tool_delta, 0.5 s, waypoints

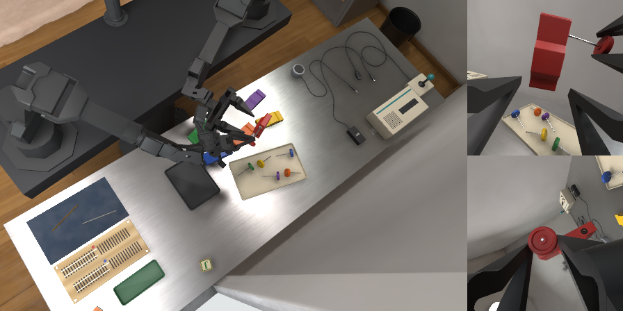R 173 813 354, 96 6 28, -14 96 24, 29. L 178 875 433, 85 -12 -51, -49 14 -86, 57. Camera 1057, 15 93 35, 99 -16 0

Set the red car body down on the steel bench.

R500500500500500500496 L491500519495496501499
